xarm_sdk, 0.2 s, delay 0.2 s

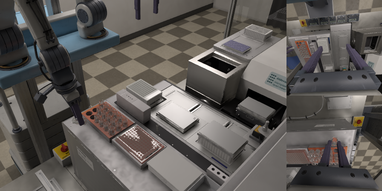R 642 -132 1082, 1 13 -99, -99 13 0, 19. L 556 256 1320, 0 0 -100, 0 100 0, 80. Camera 1256 -410 1672, -58 54 -61, 68 73 0
right.set_servo_cartesian([641.6, -132.2, 1081.8, 179.8, 7.5, -97.7])
right.set_gripper_position(198)
left.set_servo_cartesian([555.7, 256.4, 1320.2, 180.0, 0.0, 180.0])
left.set_gripper_position(850)

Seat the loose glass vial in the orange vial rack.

right.set_servo_cartesian([634.3, -130.4, 1085.2, 179.8, -10.7, -98.1])
right.set_gripper_position(136)
left.set_servo_cartesian([555.6, 256.4, 1320.3, 180.0, 0.0, 180.0])
